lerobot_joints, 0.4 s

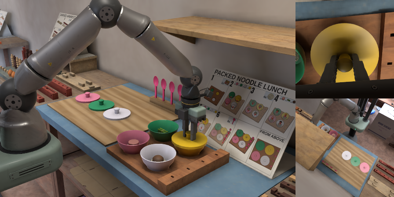R joints 31 44 6 92 -5 44 -23, 546 -256 85, 0 0 -100, 0 -100 0, 27. Torso joints 500. Base. Camera -238 -1023 650, 57 74 -36, 79 -62 -2
{"j1.pos": 30.8, "j2.pos": 43.8, "j3.pos": 5.6, "j4.pos": 92.1, "j5.pos": -5.4, "j6.pos": 44.2, "j7.pos": -23.2, "grip.pos": 25, "t1.pos": 499.6, "forward.pos": 0.0, "left.pos": 0.0, "turn_left.pos": 0.0}

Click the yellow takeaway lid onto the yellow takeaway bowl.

{"j1.pos": 30.8, "j2.pos": 43.1, "j3.pos": 5.6, "j4.pos": 92.1, "j5.pos": -5.3, "j6.pos": 45.2, "j7.pos": -23.2, "grip.pos": 0, "t1.pos": 498.7, "forward.pos": 0.0, "left.pos": -0.1, "turn_left.pos": 0.0}
